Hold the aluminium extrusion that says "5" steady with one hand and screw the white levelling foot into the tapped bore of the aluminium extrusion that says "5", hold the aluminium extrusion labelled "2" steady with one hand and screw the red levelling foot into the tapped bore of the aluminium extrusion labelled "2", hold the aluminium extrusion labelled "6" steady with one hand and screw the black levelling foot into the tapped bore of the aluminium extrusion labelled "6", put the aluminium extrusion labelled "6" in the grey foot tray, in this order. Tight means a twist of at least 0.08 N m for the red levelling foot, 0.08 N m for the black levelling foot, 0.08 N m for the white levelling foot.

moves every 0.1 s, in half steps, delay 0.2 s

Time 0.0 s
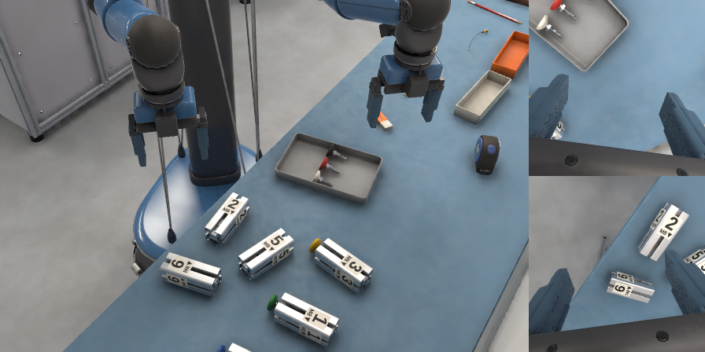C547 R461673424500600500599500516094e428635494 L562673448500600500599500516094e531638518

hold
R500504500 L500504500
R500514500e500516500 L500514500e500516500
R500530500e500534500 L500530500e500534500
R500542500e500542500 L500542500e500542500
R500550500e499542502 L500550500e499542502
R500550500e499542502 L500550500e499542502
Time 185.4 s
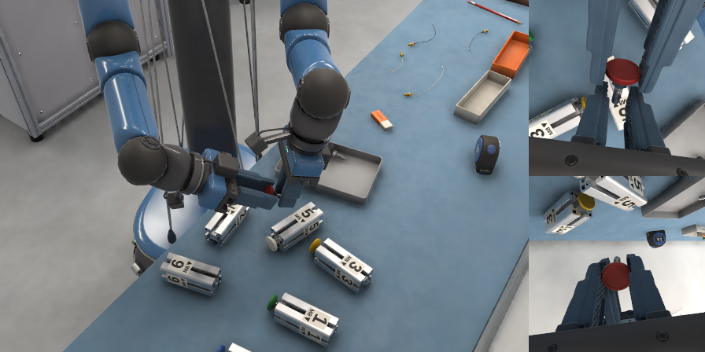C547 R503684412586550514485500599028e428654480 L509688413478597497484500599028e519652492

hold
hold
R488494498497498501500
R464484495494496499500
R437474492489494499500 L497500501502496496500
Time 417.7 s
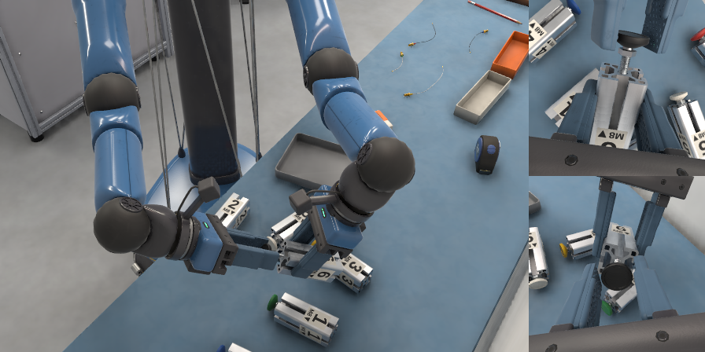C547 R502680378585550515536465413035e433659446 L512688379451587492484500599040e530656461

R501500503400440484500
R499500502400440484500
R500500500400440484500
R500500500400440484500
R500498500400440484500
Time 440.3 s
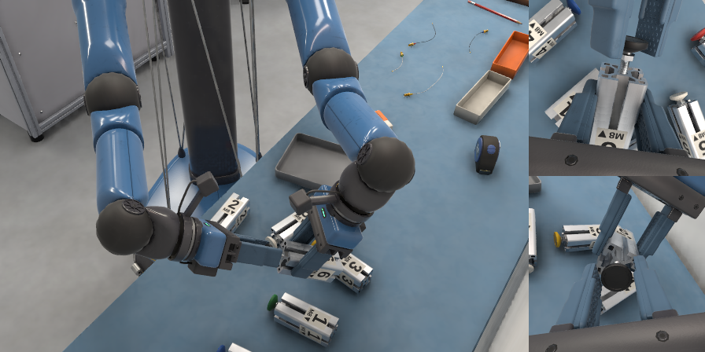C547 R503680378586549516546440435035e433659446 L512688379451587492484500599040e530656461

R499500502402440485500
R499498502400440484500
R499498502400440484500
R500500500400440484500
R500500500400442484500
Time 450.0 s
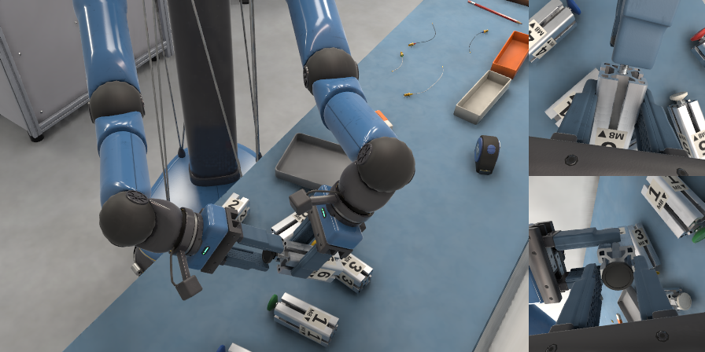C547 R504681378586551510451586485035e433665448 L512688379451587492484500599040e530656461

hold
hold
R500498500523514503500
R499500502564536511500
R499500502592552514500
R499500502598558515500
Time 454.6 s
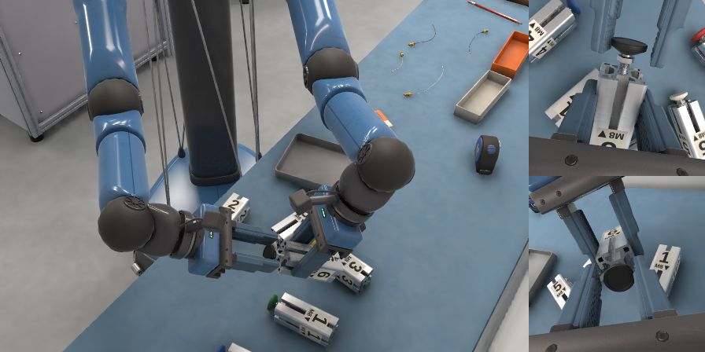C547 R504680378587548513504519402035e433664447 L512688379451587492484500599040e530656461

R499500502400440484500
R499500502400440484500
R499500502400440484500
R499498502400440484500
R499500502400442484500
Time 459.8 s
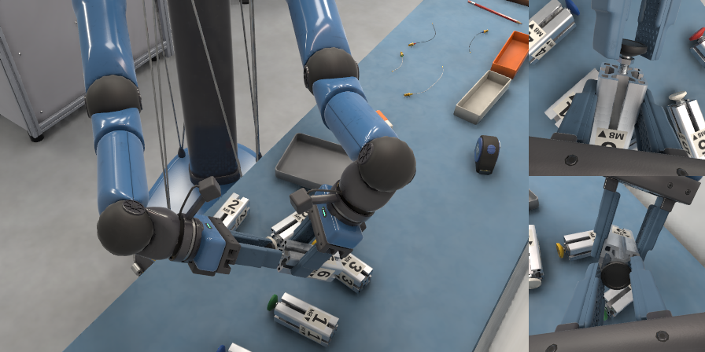C547 R504681378587547515533468411029e433661446 L512687379450586493485500599040e530656461

R502496501600558516500
R502498501600560516500
R502498501600560516500
R502498501577546513500
R502498501536522505500
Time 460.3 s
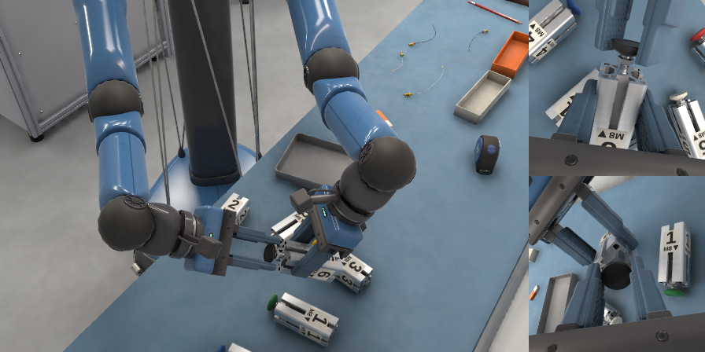C547 R504681378587548511477558422029e433665448 L512687379450586492484500599040e530656461

hold
R499498502
hold
hold
R502498501500500500506
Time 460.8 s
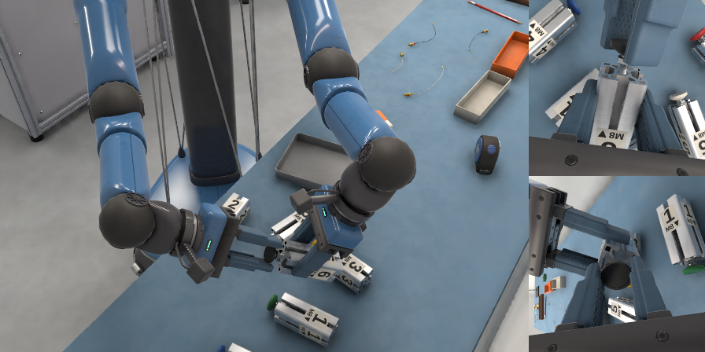C547 R504681378587549510464575444029e433666448 L512687379450586492484500599040e530656461

hold
hold
hold
R497498501477486497500
R499498502436462489500
R499498502409446484500
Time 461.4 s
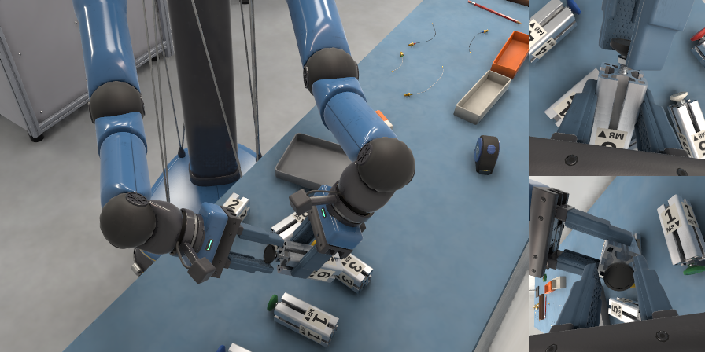C547 R504681378587549510464575444035e433665448 L512688379451587492484500599040e530656461

R499500502400442484500
R499498502400440484500
R498500504400440484500
R499498502400440484500
R499498502400442484500
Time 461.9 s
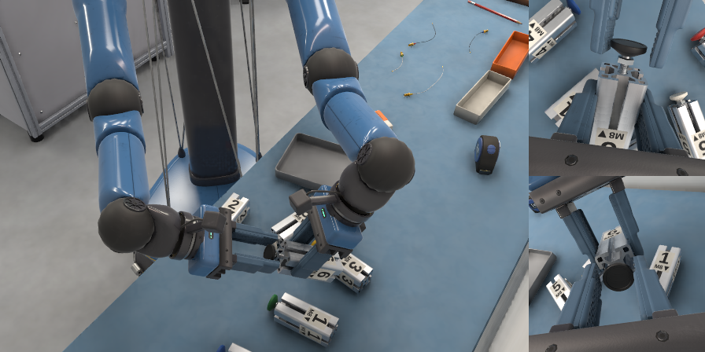C547 R504681378587547514510510401035e433663447 L512688379451587492484500599040e530656461

R501498503400440484500
R499502502400440484500
R499498502400440484500
R499500502400442484500
R499500502400440484500
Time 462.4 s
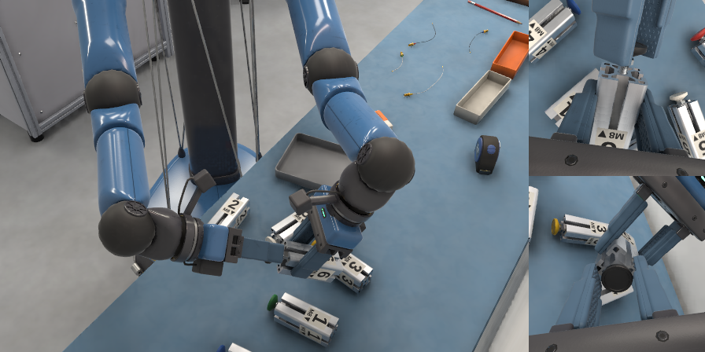C547 R504681378586549517551427455035e434657446 L512688379451587492484500599040e530656461

R499502502402440485500
R499498502400440484500
R497500501400440484500
R498500499400442484500
R500498500401442482500
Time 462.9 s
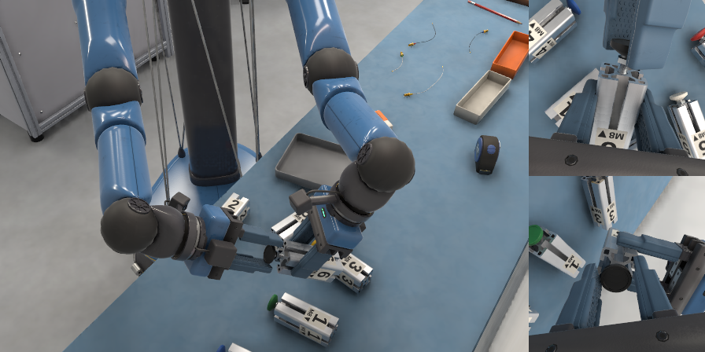C547 R504681378583553517534427560035e434657446 L512688379451587492484500599040e530656461

R500500500400440484500
R500498500400440484500
R500500500400440484500
R500500500400440484500
R500498500400442484500
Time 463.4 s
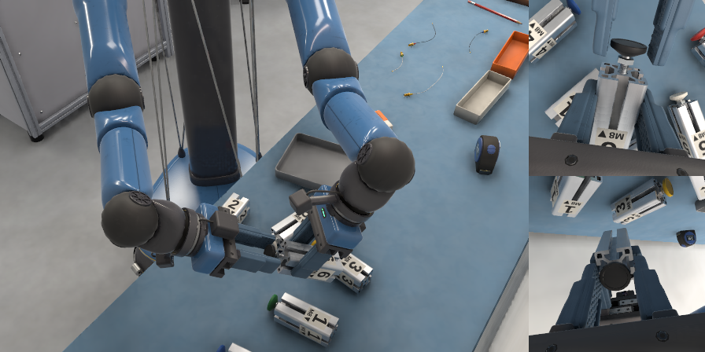C547 R503681378583554513478510597035e434661447 L512688379451587492484500599040e530656461

R500498500401442482500
R500498500401440482500
R500496500400440484500
R500498500423454487500
R499500502464480495500
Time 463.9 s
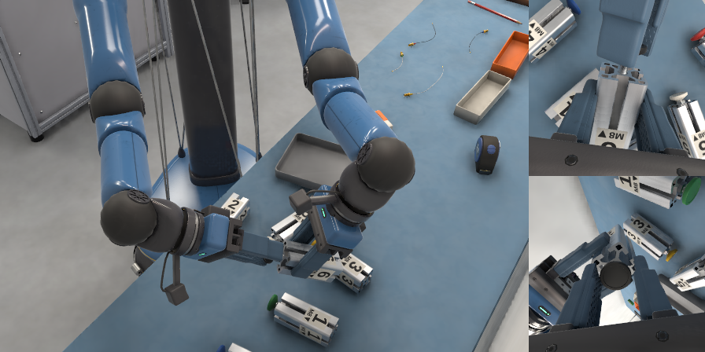C547 R504681378585552510448578535035e433665448 L512688379451587492484500599040e530656461

R499498502491496500500
hold
hold
R500500500501500498492
hold
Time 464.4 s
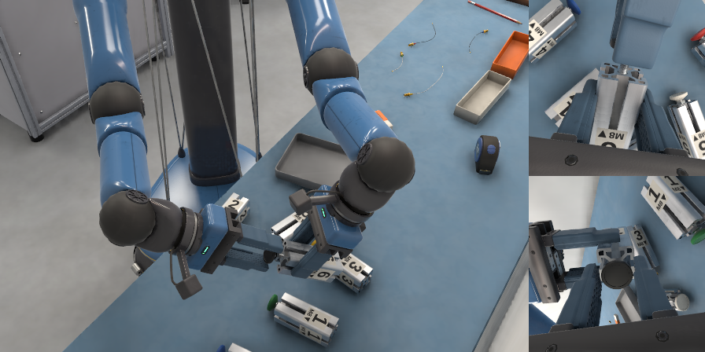C547 R503681378585551510451586484035e433666448 L512688379451587492484500599040e530656461

R499498502500500500500
R499498502
R499500502522514505500
R499500502562538510500
R499500502591552516500
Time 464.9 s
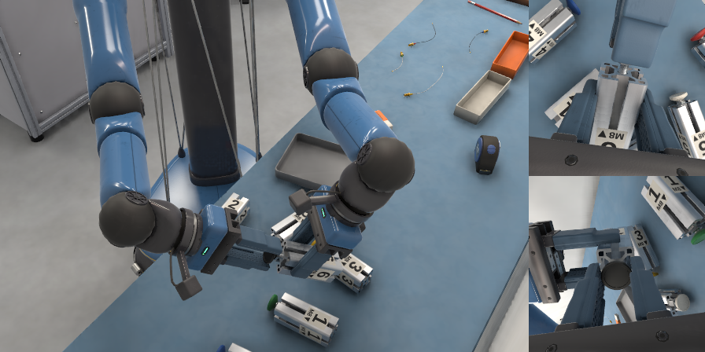C547 R503681378586550510451586484029e433666448 L512688379450587492484500599040e530656461

R499500502600556516500
R499500502600558516500
R499500502599560518500
R498500504599558518500
R498500504600558516500
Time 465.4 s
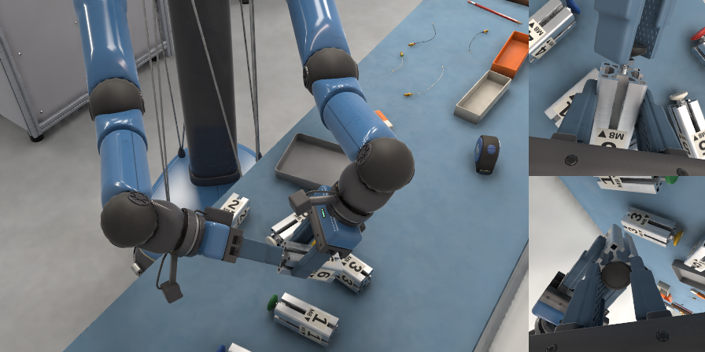C547 R504681378584552512452564560029e434663447 L512688379451587493484499599040e530656461

R498498504602558517500
R499498502602558517500
R501498503600558516500
R500498504599558518500
R500498504599558518500
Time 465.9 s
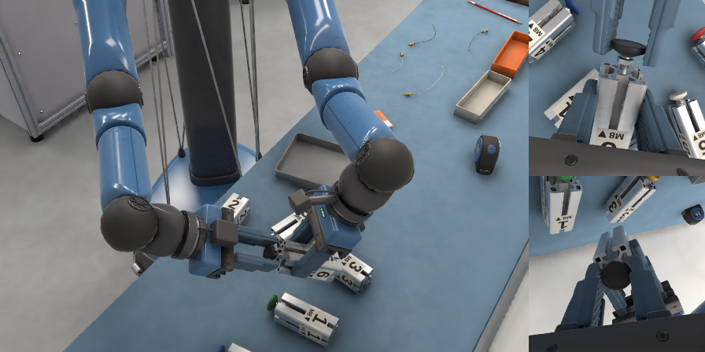C547 R503681378583553516504466594029e434657446 L512688379451587493485499599040e530656461

R501498503600558516500
R501498503600558516500
R501498503600558516500
R501498503600558516500
R501498503600558516500
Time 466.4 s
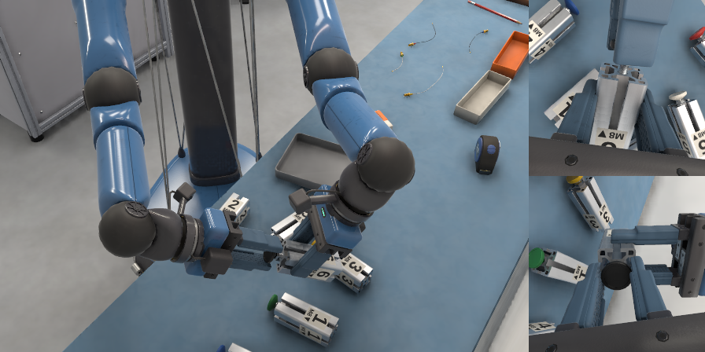C547 R504681378585550517548413513029e434656445 L512688380450586493485500599040e530656461

R501498503600558516500
R501498503600558516500
R502498501600558516500
R502498501600558516500
R502498501600558516500
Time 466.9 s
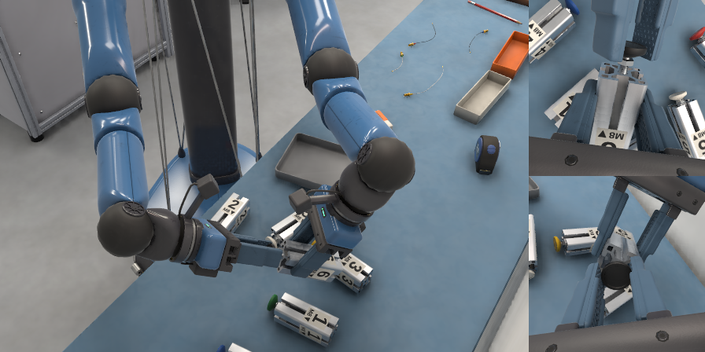C547 R504681378587547515537458417029e433661447 L512688379450587493485500599040e530656461

R501498503600558516500
R499498502600558516500
R500498500600558516500
R500498500577546513500
R499498502537522508500
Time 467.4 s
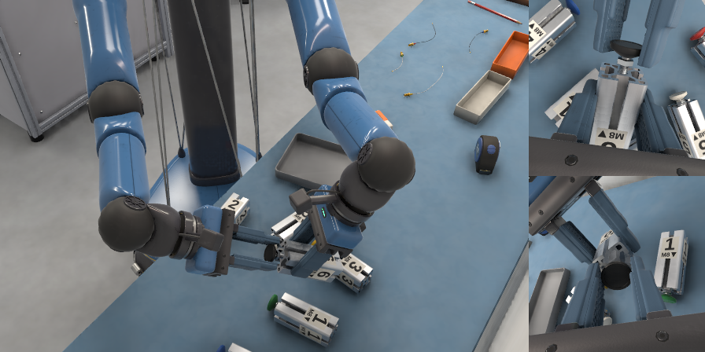C547 R504681378587548511484550415029e433665448 L512688379450587493485500599040e530656461

hold
hold
R500498500498500499506
hold
R499498502500500500500
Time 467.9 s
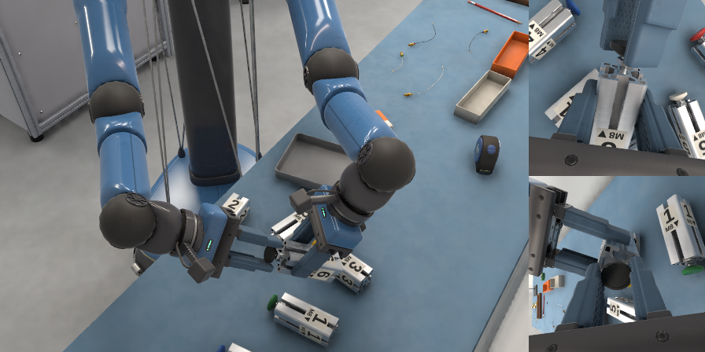C547 R504681378586549511465574443029e433666448 L512688379450586492484500599040e530656461

hold
hold
hold
R500500500494496499500
R500500500458476494500
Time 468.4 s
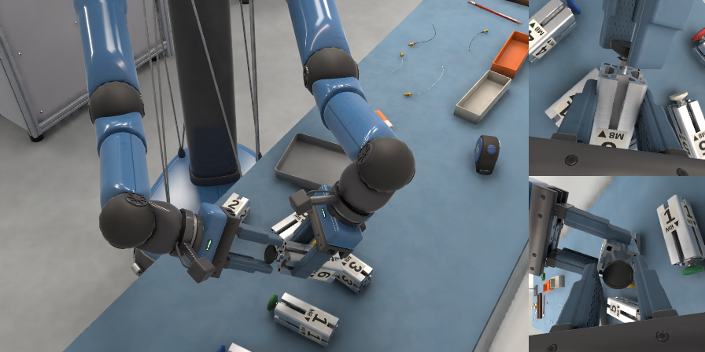C547 R504681378586549511465574443035e433666448 L512688379451587492484500599040e530656461

R501498503419452487500
R501498503403442483500
R499498502400440484500
R499498502402440485500
R499498502402440485500
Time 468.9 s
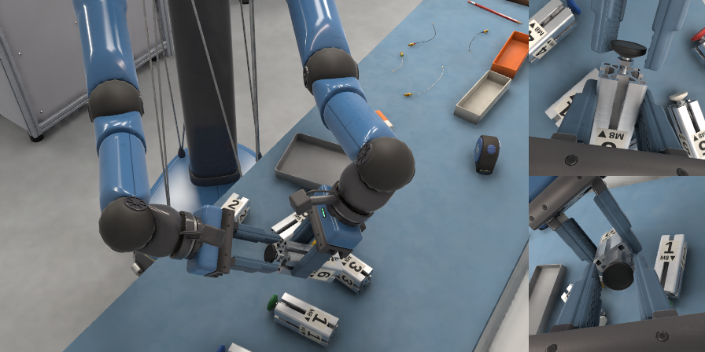C547 R504681378587548512493536407035e433664448 L512688379451587492484500599040e530656461

R499498502400440484500
R499498502400442484500
R499498502400442484500
R499500502400440484500
R499500502402440485500
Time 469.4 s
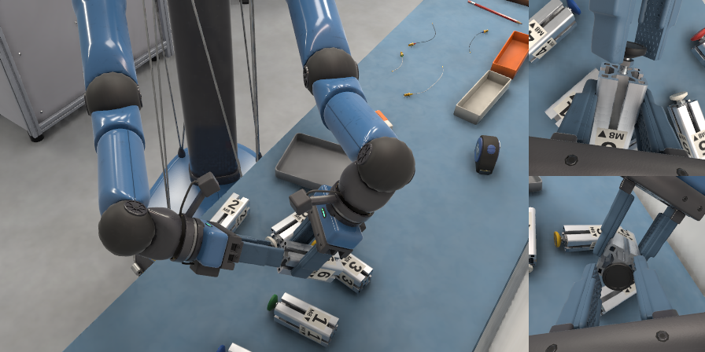C547 R504681378586549516544446428035e433659446 L512688379451587492484500599040e530656461

R499500502400440484500
R500500500400440484500
R500500500402440485500
R500498500400440484500
R499500502400440484500
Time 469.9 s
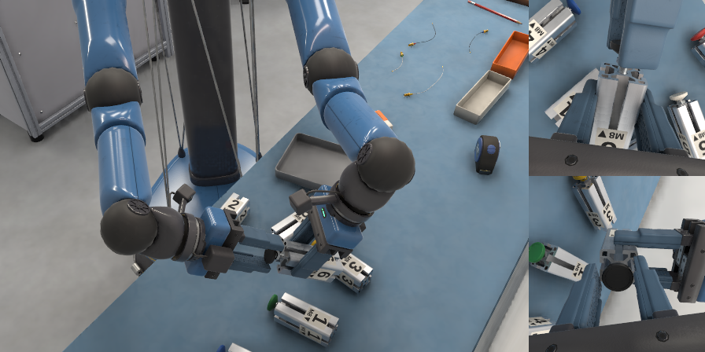C547 R504681378584552517542419540035e434656445 L512688379451587492484500599040e530656461

R499500502400442484500
R500498500400442484500
R500500500400440484500
R500500500400440484500
R498500499402442485500
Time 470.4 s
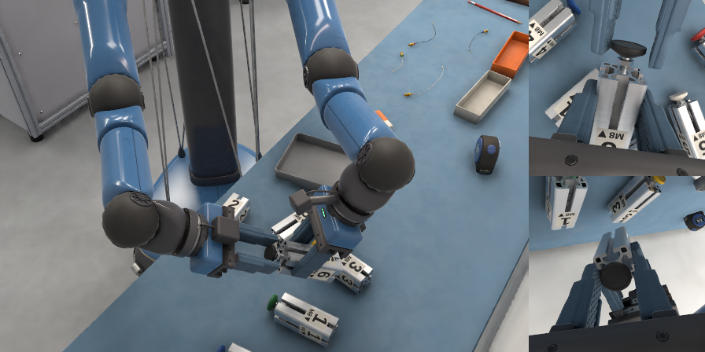C547 R504681378583554513490491599035e434661447 L512688379451587492484500599040e530656461

R499496497402442485500
R501498498400440484500
R502498501400440484500
R500498500400442484500
R500496500406446485500
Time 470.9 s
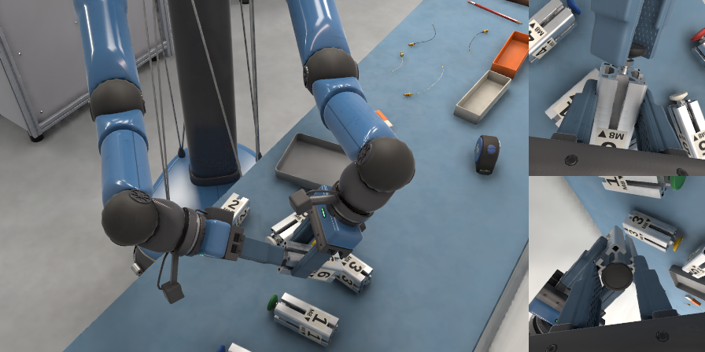C547 R504681378584553510449573546035e434664448 L512688379451587492484500599040e530656461

R499498502444466491500
R499500502481488497500
hold
hold
R501498503500500500492
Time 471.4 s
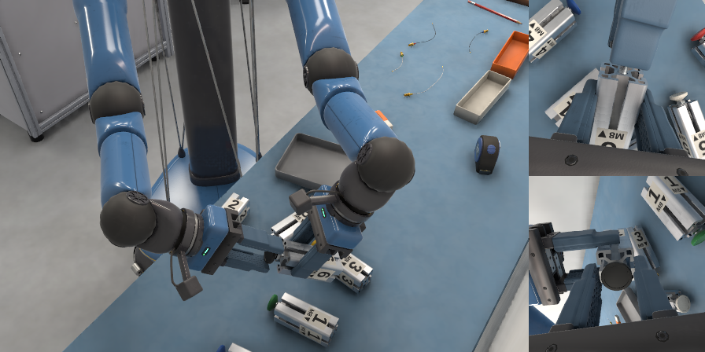C547 R504681377586551509451586484035e433666448 L512688379451587492484500599040e530656461

hold
hold
R500500500
hold
hold
R500498500506504501500
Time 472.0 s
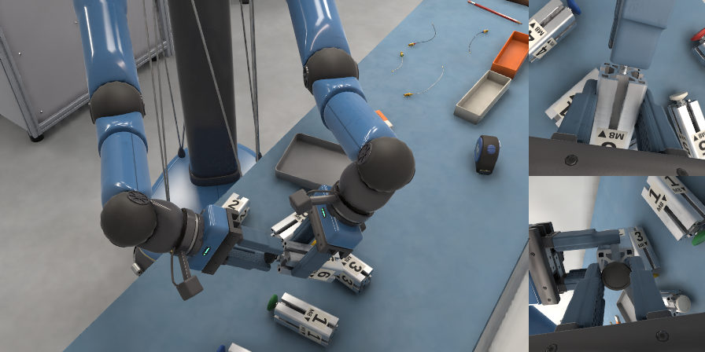C547 R504681378586551510451586484029e433666448 L512688379451587492484500599040e530656461

R499498502544526507500
R499498502581548513500
R499500502595556516500
R500500500600558516500
R499500502600558516500
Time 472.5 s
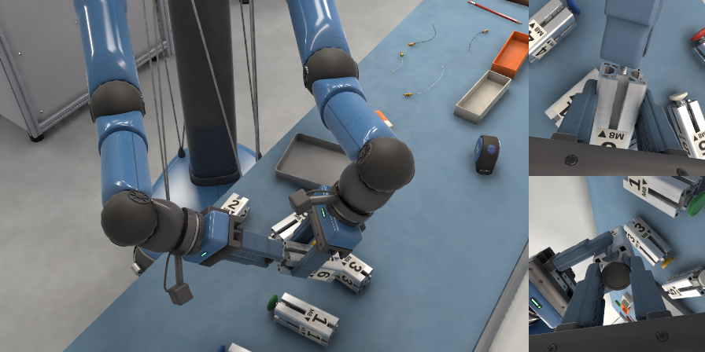C547 R504681378585552510448579532029e434665448 L512688379451587492484500599040e530656461

R499498502599558518500
R499498502599560518500
R501498503600560516500
R501500503600558516500
R499498502600558516500
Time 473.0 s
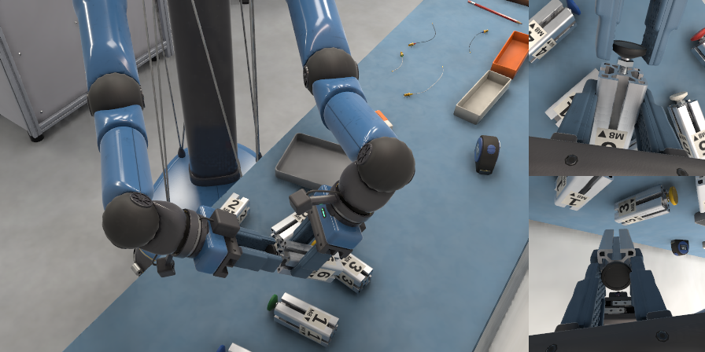C547 R504681378583554514476513596029e434660446 L512688379450587492484500599040e530656461

R499498502600560516500
R499498502599560518500
R501498503599558518500
R501498503600558516500
R502498501600558516500
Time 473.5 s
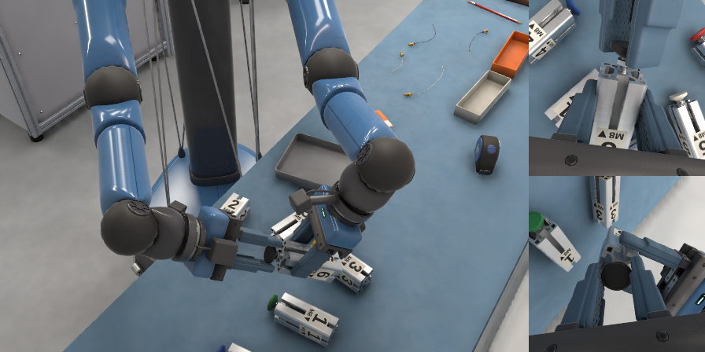C547 R504681378584551518536423553029e434655445 L512688379450586493485500599040e530656461

R502496501600558516500
R500496500597558517500
R502498501595556516500
R502498501595556516500
R500498500595556516500
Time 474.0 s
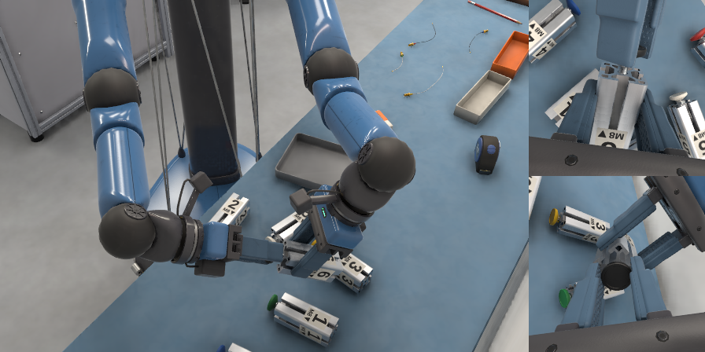C547 R504681378586548517549429449029e434656445 L512688379450586492484500599040e530656461

R500498500594556515500
R500498500594556515500
R500498500595556516500
R500498500595556516500
R500498500596558514500
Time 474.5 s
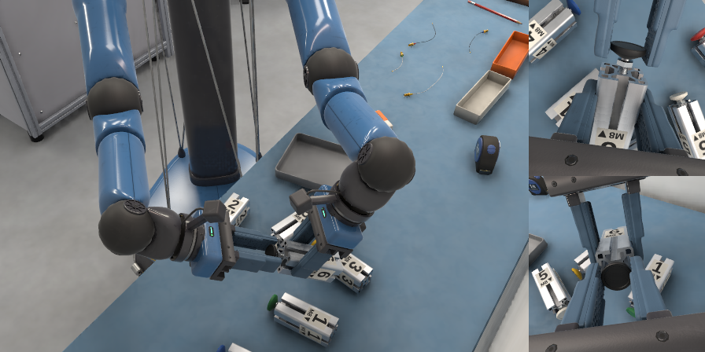C547 R504681378587547513510509401029e433663447 L512688379450586492484500599040e530656461

R500500500598558515500
R500498500572544513500
R500498500533520506500
hold
hold
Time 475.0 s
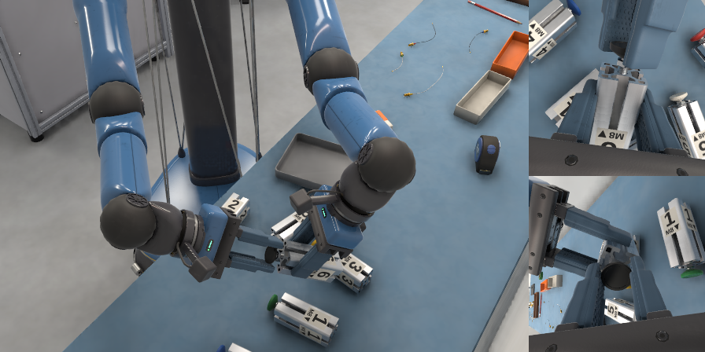C547 R504681378587549510466573440029e433665448 L512688379450586492484500599040e530656461

R500498500498500499506
hold
hold
hold
hold
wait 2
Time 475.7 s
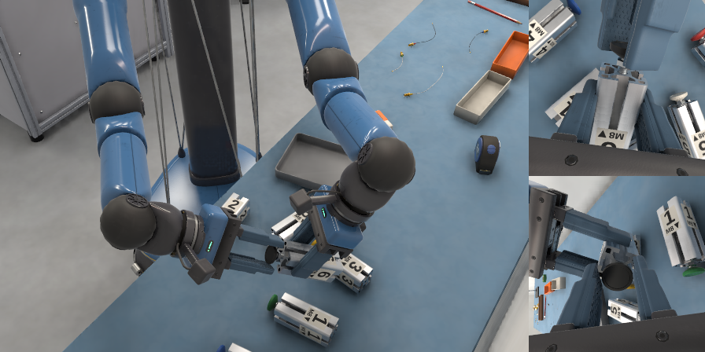C547 R504681377587549510465575443035e433665448 L512688379451587492484500599040e530656461

R499498502474484498500
R499498502433460490500
R501498503409446484500
R499498502405444484500
R499498502405444484500
R500498504405442484500
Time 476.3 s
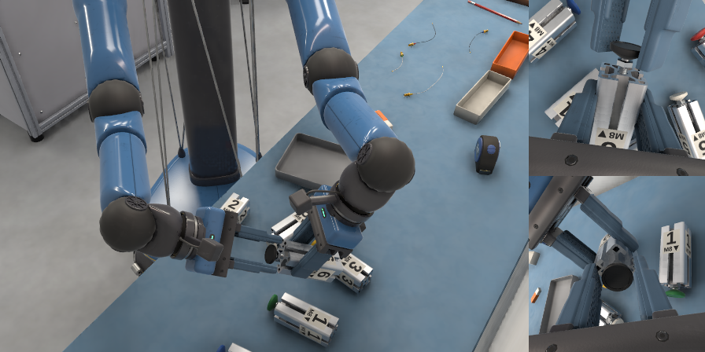C547 R504681378587547512488545411035e433664447 L512688379451587492484500599040e530656461

R500498504405442484500
R499498502405444484500
R499500502406444485500
R499500502406444485500
R499500502405442484500
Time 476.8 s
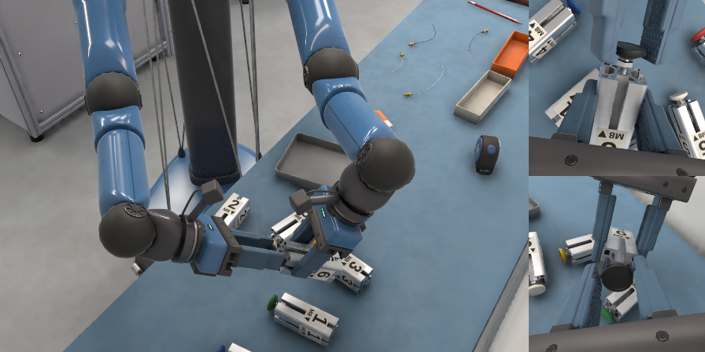C547 R504681378587547516535465413035e433659446 L512688379451587492484500599040e530656461

R499500502402442485500
R499498502400442484500
R499500502400440484500
R500498500400440484500
R500500500400440484500
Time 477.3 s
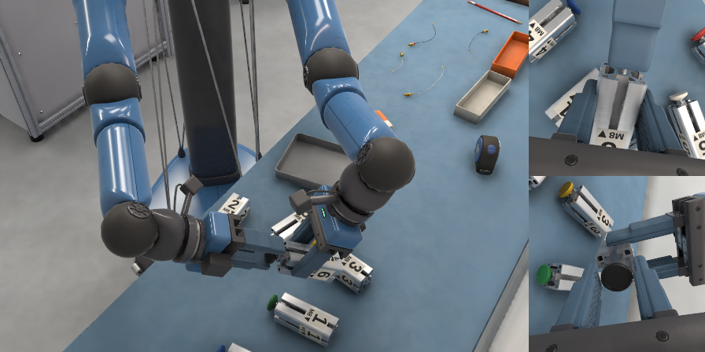C547 R504681378584551518549414512035e434653445 L512688379451587492484500599040e530656461

R498502499400440484500
R498498499401440482500
R499500502403440483500
R500500500402442485500
R500498500400442484500
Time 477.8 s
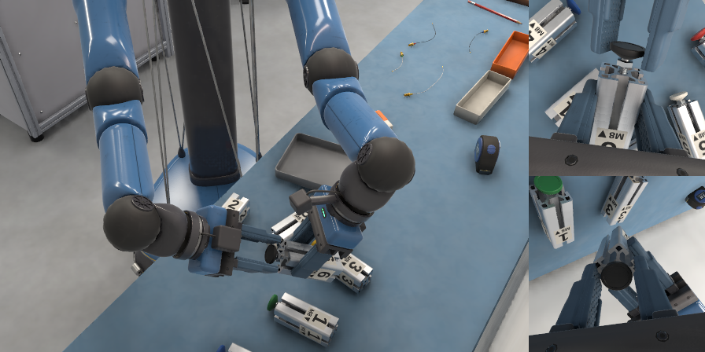C547 R504681378582554516504466594035e435656446 L512688379451587492484500599040e530656461

R500498500401440482500
R500498500401440482500
R500498500400442484500
R500498500400442484500
R500498500401440482500
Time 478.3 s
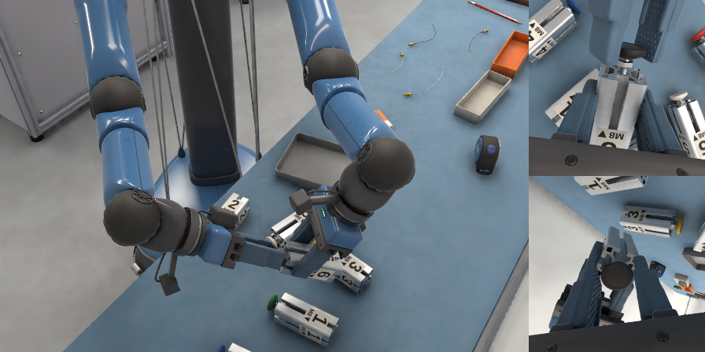C547 R504681378583554511455556569035e434663447 L512688379451587492484500599040e530656461

R500498500414448484500
R500498500450472492500
hold
hold
R501500503502500501492
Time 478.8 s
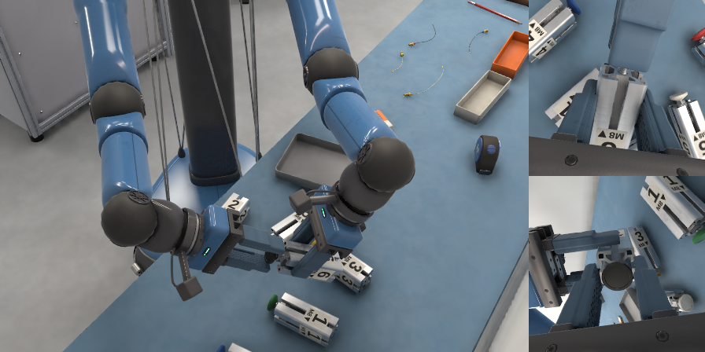C547 R504681377586551509451586485035e433666448 L512688379451587492484500599040e530656461

hold
hold
hold
hold
R499498502529516504500
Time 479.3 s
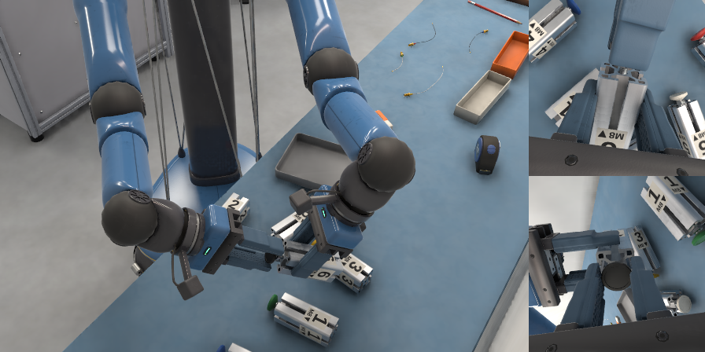C547 R504681377585551509450586485029e434666448 L512688379451587492484500599040e530656461

R499498502571542510500
R499500502594556515500
R499498502598558515500
R499498502600558516500
R501498503600558516500
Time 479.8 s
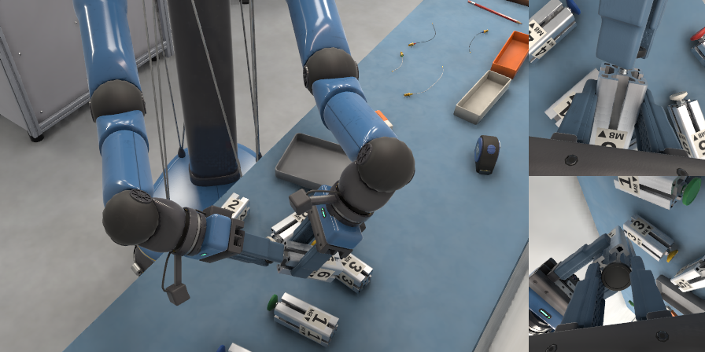C547 R504681378584553510449572546029e434665448 L512688379451587493484500599040e530656461

R501498503600560516500
R501498503600560516500
R499498502600558516500
R499498502600558516500
R501498503600558516500
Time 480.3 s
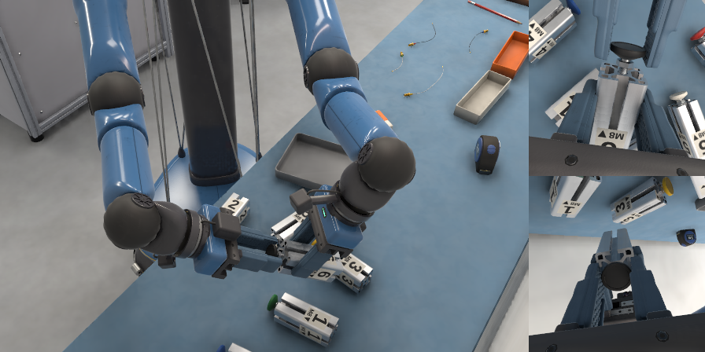C547 R504681378583554515489490599029e435659446 L512688379450586492484500599040e530656461

R501496503600558516500
R501496503599558518500
R502496501597558517500
R502498501598560515500
R500498500600560516500
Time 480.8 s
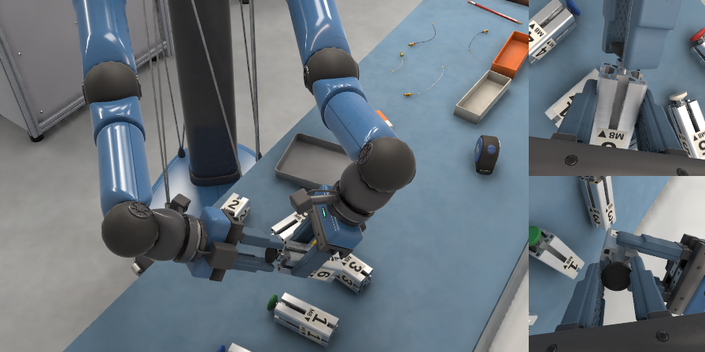C547 R504681378584551519541418540029e434652445 L512687379450586492484500599040e530656461

R500498500600558516500
R502496501595556516500
R502496501595556516500
R502496501595556516500
R500498500594556515500
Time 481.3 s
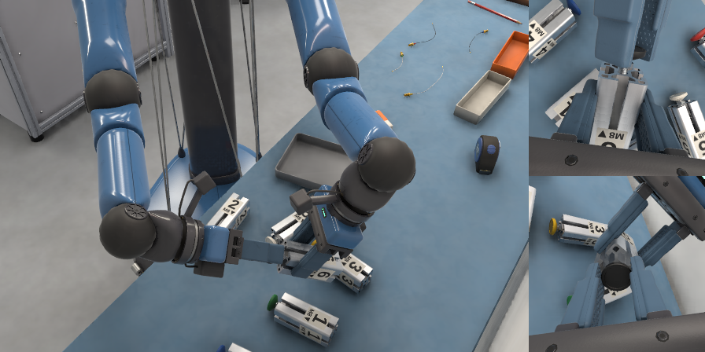C547 R504681378587547516546437438029e434657446 L512687379450586492484500599040e530656461

R500498500594556515500
R500498500596556514500
R500498500596556514500
R500498500595556516500
R500498500595558516500
